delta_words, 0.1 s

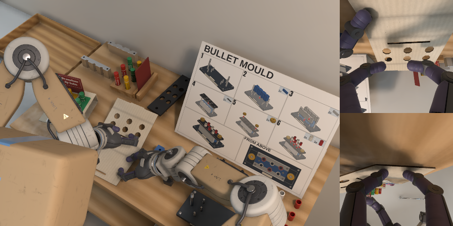R -157 991 615, -65 65 39, -50 2 -87, 25, tips 0 -22 148, 0 19 147. L -159 946 700, 37 69 63, -86 0 50, 32, tips 0 25 130, 0 -24 131. Base. Camera 1009, -2 77 63, 100 3 0

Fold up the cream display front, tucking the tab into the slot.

R down 7 near 2 tipnear 1 open 2t500500499i500501500 L right 0 open 1t500500500i500500500 B500500500
